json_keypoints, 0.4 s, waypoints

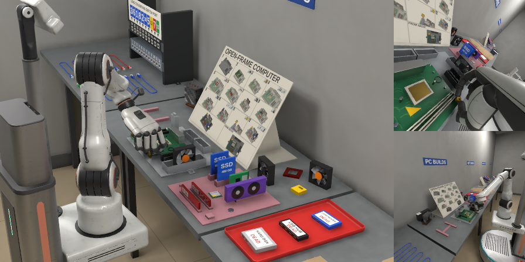R 363 197 824, 2 -6 -100, 25 -97 6, 0, tips 15 53 155, 35 77 157, 9 63 99, -14 58 89, -31 57 80. Base. Camera -632 -1629 1888, 50 76 -42, 83 -55 0
{"arm": {"points": [360.8, 204.0, 944.0, 360.4, 206.5, 823.6, 365.4, 187.2, 824.9], "thumb": [14.8, 52.6, 154.5], "index": [34.5, 76.9, 157.3], "middle": [9.0, 62.8, 98.6], "ring": [-14.1, 58.1, 88.5], "little": [-30.6, 57.4, 80.2]}, "base": [0.0, 0.0, 0.000]}

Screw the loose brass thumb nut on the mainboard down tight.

{"arm": {"points": [361.1, 204.5, 943.2, 360.5, 207.9, 822.7, 366.1, 186.4, 824.1], "thumb": [14.0, 48.0, 154.1], "index": [35.7, 82.1, 156.5], "middle": [9.0, 62.8, 98.3], "ring": [-14.2, 58.3, 88.0], "little": [-30.1, 57.3, 80.3]}}
